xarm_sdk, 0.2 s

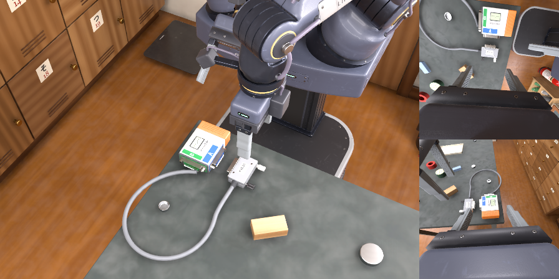R 431 22 121, 80 2 -59, 3 -100 0, 80. L 516 132 136, 0 0 -100, -100 -4 0, 76. Camera 988 332 786, -52 -32 -79, -51 86 -2
right.set_servo_cartesian([431.2, 21.9, 120.9, 179.7, -53.6, 2.1])
right.set_gripper_position(615)
left.set_servo_cartesian([516.4, 132.5, 136.1, -179.8, -0.1, -87.5])
left.set_gripper_position(587)

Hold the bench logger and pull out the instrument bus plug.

finish()
